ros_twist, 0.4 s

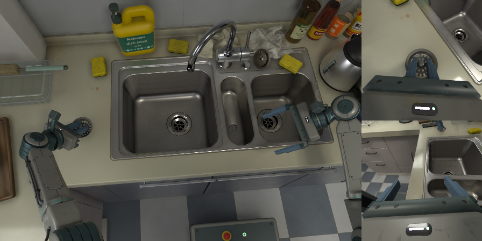R 483 -34 962, -11 86 -50, 99 12 0, 110. L 600 601 846, 55 -38 -74, -57 -82 0, 22. Camera 216 277 1798, 37 -3 -93, -8 -100 0

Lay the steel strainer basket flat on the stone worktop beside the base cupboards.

right_twist: {linear: {x: 0.001, y: 0.000, z: -0.001}, angular: {x: 0.00, y: 0.00, z: 0.00}}
right_gripper: {position: 0.110}
left_twist: {linear: {x: -0.059, y: 0.042, z: 0.097}, angular: {x: 0.00, y: 0.00, z: 0.00}}
left_gripper: {position: 0.022}
